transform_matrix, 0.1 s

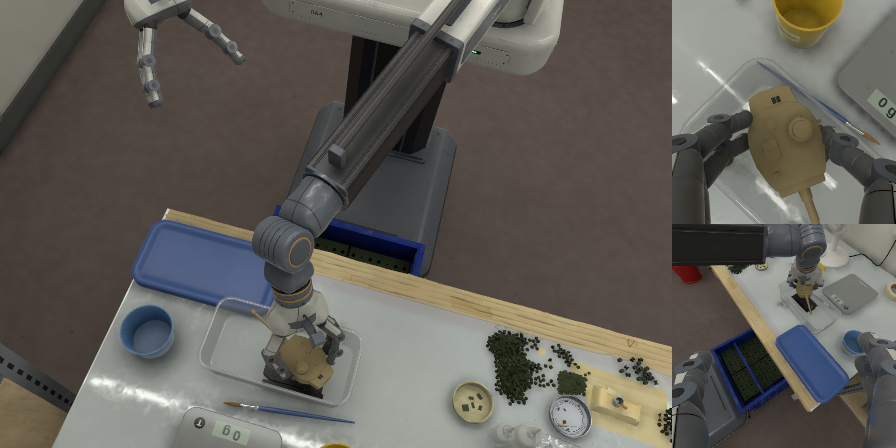R 491 -259 357, 44 60 -67, 84 -53 8, 126, tips 0 -75 146, 12 74 147, -12 74 147. L 784 10 90, 36 27 -89, 64 -77 2, 59, tips 0 40 145, 12 -35 147, -12 -36 147. Camera 1039 67 1039, -47 -7 -88, -27 96 6
right matrix: 0.308 0.841 0.445 0.491 0.598 -0.535 0.597 -0.259 0.740 0.082 -0.667 0.357; gripper: 0.126; thumb: 0.000 -0.075 0.146; index: 0.012 0.074 0.147; middle: -0.012 0.074 0.147
left matrix: 0.680 0.639 0.359 0.784 0.580 -0.769 0.271 0.010 0.449 0.024 -0.893 0.090; gripper: 0.059; thumb: 0.000 0.040 0.145; index: 0.012 -0.035 0.147; middle: -0.012 -0.036 0.147

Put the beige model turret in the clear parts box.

right matrix: 0.307 0.841 0.445 0.490 0.598 -0.534 0.597 -0.259 0.740 0.083 -0.667 0.357
left matrix: 0.672 0.646 0.362 0.784 0.585 -0.763 0.275 0.010 0.454 0.028 -0.891 0.061; gripper: 0.044; thumb: 0.000 0.029 0.144; index: 0.012 -0.027 0.146; middle: -0.012 -0.026 0.145
